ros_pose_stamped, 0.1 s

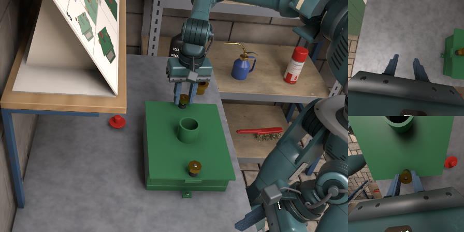R 380 -299 118, 0 1 -100, 93 -36 0, 29. L 540 131 153, 45 -29 -85, -53 -85 0, 40. Base. Camera 974 374 819, -49 -58 -65, -83 55 14
right_pose: {position: {x: 0.3800, y: -0.2990, z: 0.1184}, orientation: {x: -0.824, y: -0.567, z: -0.003, w: 0.005}}
right_gripper: {position: 0.0292}
left_pose: {position: {x: 0.5402, y: 0.1307, z: 0.1535}, orientation: {x: 0.923, y: -0.266, z: 0.267, w: 0.079}}
left_gripper: {position: 0.0401}
base: {forward: 0.0000, left: 0.0000, turn_left: 0.000}

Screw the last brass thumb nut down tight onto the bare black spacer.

right_pose: {position: {x: 0.3803, y: -0.2991, z: 0.1182}, orientation: {x: -0.839, y: -0.544, z: -0.003, w: 0.005}}
right_gripper: {position: 0.0243}
